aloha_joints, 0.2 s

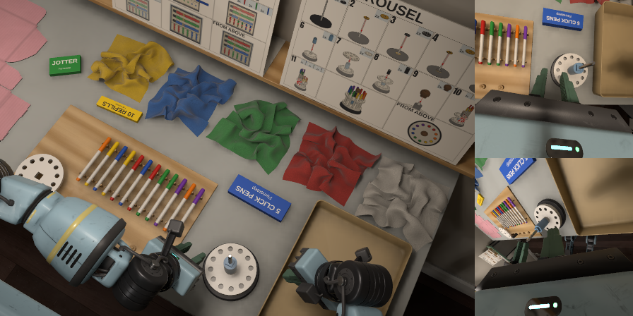R joints 122 31 -80 63 -65 88 -142, 626 -159 169, -10 51 -86, -11 -86 -50, 0. L joints 145 16 -109 108 74 -73 97, 544 26 151, 55 1 -83, 1 -100 0, 26. Torso joints 353. Base. Camera 406 -198 1163, 33 26 -91, 62 -79 0
[2.535, 0.278, -1.908, 1.892, 1.292, -1.274, 1.691, 0.24, 2.136, 0.543, -1.401, 1.100, -1.128, 1.543, -2.471, 0.00, 0.353, 0.000, 0.000, 0.000]

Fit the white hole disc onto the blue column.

[2.543, 0.473, -1.932, 2.007, 1.323, -1.190, 1.491, 0.24, 2.137, 0.542, -1.401, 1.099, -1.127, 1.544, -2.471, 0.00, 0.352, 0.000, 0.000, 0.000]
